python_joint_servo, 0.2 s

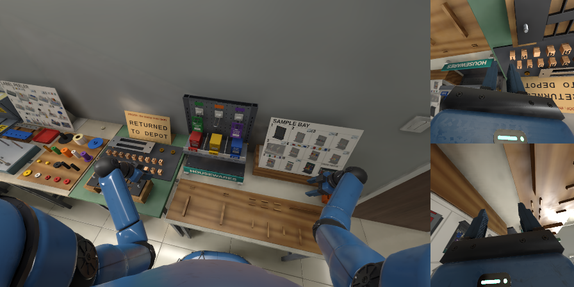R joints 40 26 63 23 -97 -109, 501 -452 112, 14 37 -92, -94 35 0, 66. L joints 34 2 115 24 -105 -57, 452 365 214, 35 -23 -91, 53 85 -1, 24. Torso joints 793. Base. Camera 107 16 925, 62 4 -78, 8 -100 1
right.servo_j([0.698, 0.449, 1.098, 0.393, -1.686, -1.898])
right.gripper.move(0.066)
left.servo_j([0.588, 0.040, 2.000, 0.412, -1.836, -0.994])
left.gripper.move(0.024)
torso.move(0.793)
base.move(0.000, 0.000, 0.000)

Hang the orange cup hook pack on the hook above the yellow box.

right.servo_j([0.703, 0.456, 1.082, 0.395, -1.682, -1.905])
left.servo_j([0.581, 0.036, 2.010, 0.408, -1.837, -0.988])
base.move(-0.003, -0.035, 0.003)
